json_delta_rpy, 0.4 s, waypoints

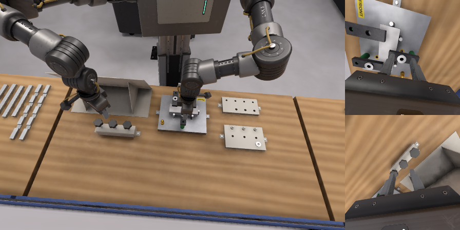R 430 -361 226, 0 0 -100, -71 -71 0, 40. L 400 -6 109, 0 0 -100, 98 -19 0, 42. Base. Camera 811 -139 857, -47 8 -88, 11 99 3

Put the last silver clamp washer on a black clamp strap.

{"right": {"position": {"x": -0.1, "y": 0.4, "z": 0.1}}, "left": {"position": {"x": 66.6, "y": 142.3, "z": -8.0}, "rotation": {"roll": 0.0, "pitch": 0.0, "yaw": 0.1}}}
